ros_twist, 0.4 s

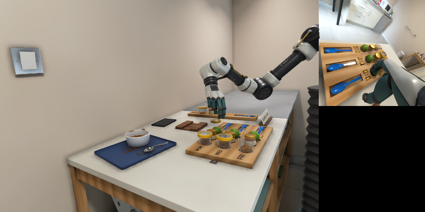R 508 -304 88, 1 -1 -100, 37 93 0, 68, tips 15 5 124, 23 89 125, 6 88 125, -10 40 66, -22 39 60. Base. Camera 1100 432 316, -37 -91 -18, -92 39 -7

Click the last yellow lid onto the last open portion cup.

twist: {linear: {x: -0.130, y: -0.194, z: -0.002}, angular: {x: 0.00, y: 0.01, z: 0.15}}
gripper: {position: 0.068}
thumb: {thumb_x: 0.000, thumb_y: 0.000, thumb_z: 0.000}
index: {index_x: 0.000, index_y: 0.000, index_z: 0.000}
middle: {middle_x: 0.000, middle_y: 0.000, middle_z: 0.000}
ring: {ring_x: 0.000, ring_y: 0.000, ring_z: 0.000}
little: {little_x: 0.000, little_y: 0.000, little_z: 0.000}
cmd_vel: {linear: {x: 0.000, y: 0.000}, angular: {z: 0.000}}
